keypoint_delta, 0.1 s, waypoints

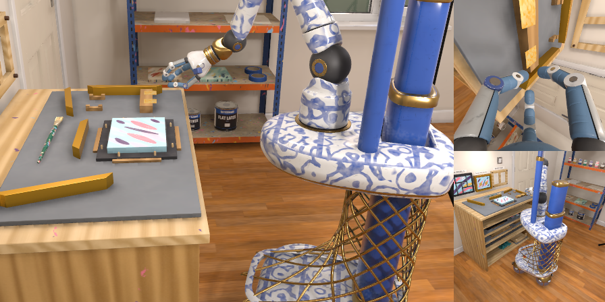R -168 515 1586, -83 56 1, -49 -72 50, 27, tips 0 -10 147, 20 12 147, -28 16 147. Base. Camera 1391, 2 43 90, 100 -3 0

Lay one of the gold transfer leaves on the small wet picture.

R485521499499499502504505498t500500500i500500500m500500500 B500500500
